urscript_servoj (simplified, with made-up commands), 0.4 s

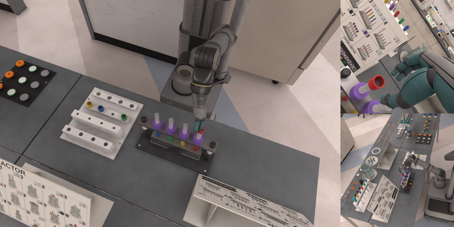R joints 81 -33 65 78 44 78 -18, 446 162 291, 2 -2 -100, 97 23 2, 37, tips 13 14 105, 21 64 105, 6 64 105. Torso joints 377. Base. Camera 830 205 990, -47 -17 -86, -38 93 2
servoj([1.4096, -0.5809, 1.1304, 1.3530, 0.7622, 1.3535, -0.3125])
rq_move(137)
set_thumb([0.013, 0.014, 0.105])
set_index([0.021, 0.064, 0.105])
set_middle([0.006, 0.064, 0.105])
set_torso([0.377])
set_base([0.000, 0.000, 0.0000])

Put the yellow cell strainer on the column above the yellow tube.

servoj([1.4002, -0.5313, 0.9221, 1.4960, 0.7234, 1.3496, -0.4474])
rq_move(104)
set_thumb([0.013, 0.009, 0.105])
set_index([0.020, 0.069, 0.105])
set_middle([0.006, 0.069, 0.105])
